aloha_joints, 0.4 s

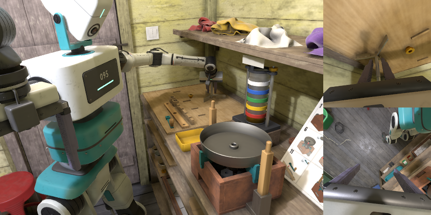R joints 43 112 -9 125 -55 107 -129, 240 -400 1137, 0 0 -100, 34 94 0, 128. L joints 53 77 -60 68 48 -79 90, 405 763 900, -3 59 -81, -100 -6 0, 31. Torso joints 376. Base. Camera 557 -632 1403, -30 87 -40, 95 30 -7
[0.925, 1.342, -1.044, 1.195, 0.845, -1.378, 1.566, 0.24, 0.746, 1.947, -0.164, 2.186, -0.963, 1.876, -2.257, 1.00, 0.376, 0.000, 0.000, 0.000]

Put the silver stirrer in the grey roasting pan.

[0.924, 1.342, -1.044, 1.194, 0.845, -1.377, 1.566, 0.00, 0.745, 1.947, -0.164, 2.186, -0.963, 1.876, -2.257, 1.00, 0.376, 0.000, 0.000, 0.000]
